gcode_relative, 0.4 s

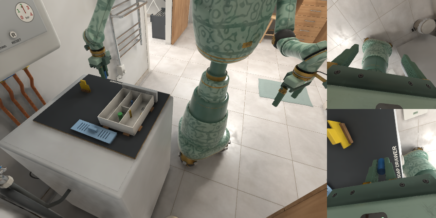R -159 -641 82, 0 -1 -100, -65 76 0, 16. L 410 17 111, 0 0 -100, 0 -100 0, 110. Base. Camera 671 -696 608, -63 31 -71, 44 90 0

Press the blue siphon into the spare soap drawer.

T1 G91 G1 X86.6 Y28.4 Z19.8 A-0.1 B-0.2 C0.5 S0.0
